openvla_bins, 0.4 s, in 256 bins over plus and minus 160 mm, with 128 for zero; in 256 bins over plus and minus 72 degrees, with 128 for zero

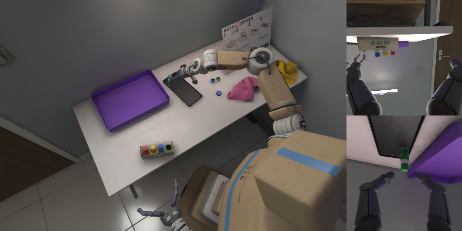R 10 -237 1062, -52 -1 85, -63 69 -37, 44, tips 0 -31 146, 0 30 146. L -74 349 817, -58 -58 57, -80 53 -29, 126, tips 0 101 127, 0 -100 130. Base. Camera 963, 2 -45 -89

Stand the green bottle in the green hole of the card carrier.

118 128 142 128 128 128 68 128 132 128 128 124 128 128 128 128 128 128 128 255 128 128 128 128 128 128 128 128 128
